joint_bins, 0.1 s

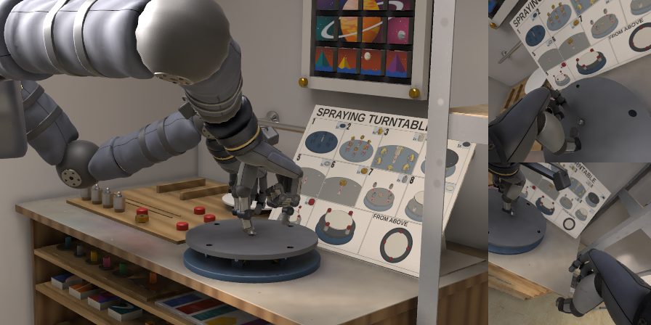R joints 98 70 -117 132 -137 56 -110, 451 -239 152, 0 0 -100, 99 17 0, 36, tips 15 12 124, 15 81 125, 6 44 74, -10 40 66, -21 39 59. L joints 37 -1 -48 89 -11 -108 74, 552 22 88, 0 0 -100, -83 -56 0, 21, tips 18 -22 112, 16 -74 116, 6 -43 82, -10 -40 66, -21 -39 59. Torso joints 708. Base. Camera -93 -1274 461, 43 88 -18, 90 -44 1

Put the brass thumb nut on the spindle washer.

128 128 128 128 128 128 128 96 128 128 128 128 128 128 128 128 128 128 128 128 128 128 128 128 128 128 128 128 128 128 222 127 135 128 129 123 128 129 108 134 128 128 128 128 128 128 128 128 128 128
